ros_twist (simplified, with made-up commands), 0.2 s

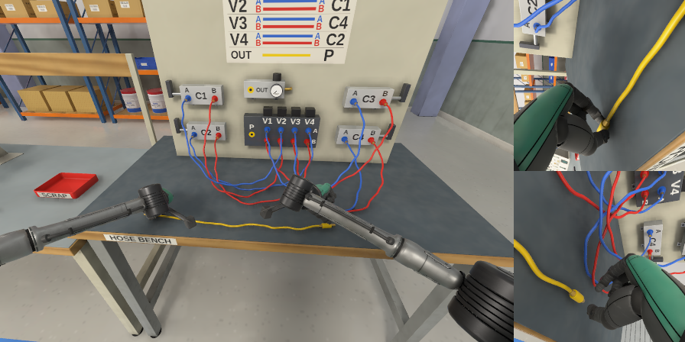R 590 -202 49, -5 -62 -79, 99 -10 2, 11, tips 14 29 125, 15 66 125, 6 43 72, -10 40 65, -21 39 59. L 631 325 13, 11 60 -79, -99 14 -3, 1, tips 14 -36 124, 16 -59 125, 6 -45 62, -10 -42 56, -22 -42 51. Base. Head 0 28. Camera 133 0 498, 84 0 -54, 0 -100 0

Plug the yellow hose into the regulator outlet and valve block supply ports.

right_twist: {linear: {x: -0.001, y: 0.008, z: 0.087}, angular: {x: 0.00, y: 0.00, z: 0.00}}
right_gripper: {position: 0.011}
right_thumb: {thumb_x: 0.000, thumb_y: 0.000, thumb_z: 0.000}
right_index: {index_x: 0.000, index_y: 0.000, index_z: 0.000}
right_middle: {middle_x: 0.000, middle_y: 0.000, middle_z: 0.005}
right_ring: {ring_x: 0.000, ring_y: 0.000, ring_z: 0.000}
right_little: {little_x: 0.000, little_y: 0.000, little_z: 0.000}
left_twist: {linear: {x: 0.000, y: 0.000, z: 0.000}, angular: {x: 0.00, y: 0.00, z: 0.00}}
left_gripper: {position: 0.000}
left_thumb: {thumb_x: 0.000, thumb_y: 0.000, thumb_z: 0.000}
left_index: {index_x: 0.000, index_y: 0.000, index_z: 0.000}
left_middle: {middle_x: 0.000, middle_y: 0.000, middle_z: 0.000}
left_ring: {ring_x: 0.000, ring_y: 0.000, ring_z: 0.000}
left_little: {little_x: 0.000, little_y: 0.000, little_z: 0.000}
cmd_vel: {linear: {x: 0.000, y: 0.000}, angular: {z: 0.00}}
head: {pan: 0.00, tilt: 0.00}
